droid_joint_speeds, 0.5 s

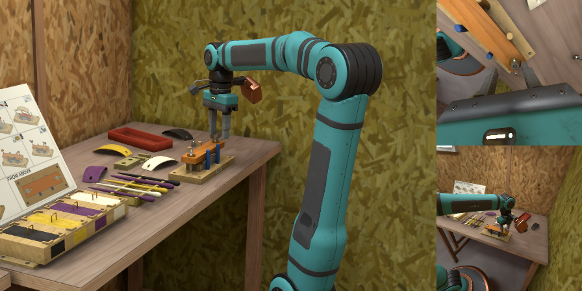R joints 52 -14 114 0 81 82, 335 -356 98, 0 0 -100, 71 -70 0, 50. Camera 78 1524 590, 13 -95 -27, -99 -14 3

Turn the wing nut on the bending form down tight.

[0.04, -0.09, 0.08, -0.01, 0.01, -0.30, 0.54]
